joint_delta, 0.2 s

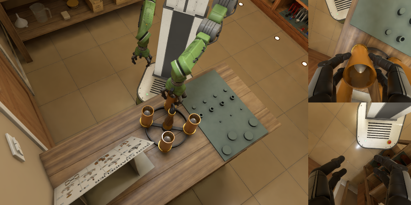R joints -9 -30 -11 106 158 76 73, 173 -185 702, 0 0 -100, -8 100 0, 70, tips 18 -43 147, 18 43 147, -18 43 147, -18 -43 147. L joints -13 0 59 46 131 132 39, 536 93 981, 0 0 -100, 26 96 0, 39, tips 19 28 146, 18 -27 146, -18 -27 146, -18 28 146. Torso joints 827. Base. Camera 1162 105 2029, -48 -8 -88, -30 95 8

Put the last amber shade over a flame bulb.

R500500500500500500500501t500500500i500500500m500500500r500500500 L501501491503506491506485t500490497i502516495m502514496r502484496 B500500500
